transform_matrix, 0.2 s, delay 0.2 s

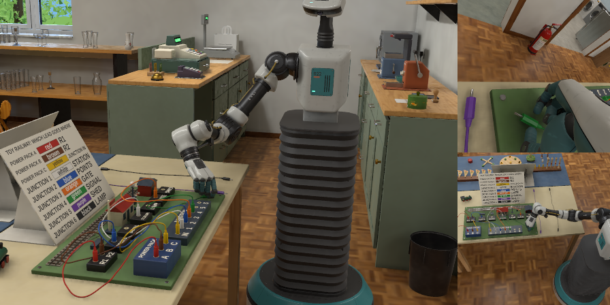R 522 -366 773, 0 0 -100, 64 77 0, 12, tips 18 28 106, 18 66 108, 6 44 71, -10 40 63, -22 40 57. Base. Camera 2232 41 1416, -95 -18 -26, -19 98 2
matrix: -0.768 0.641 0.004 0.522 0.641 0.768 0.002 -0.366 -0.002 0.004 -1.000 0.773; gripper: 0.012; thumb: 0.018 0.028 0.106; index: 0.018 0.066 0.108; middle: 0.006 0.044 0.071; ring: -0.010 0.040 0.063; little: -0.022 0.040 0.057
base: 0.000 0.000 0.000

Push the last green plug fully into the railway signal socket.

matrix: -0.768 0.641 0.004 0.521 0.641 0.768 0.003 -0.365 -0.002 0.005 -1.000 0.791; gripper: 0.011; index: 0.019 0.066 0.108; middle: 0.006 0.043 0.074; ring: -0.010 0.040 0.065; little: -0.022 0.040 0.059
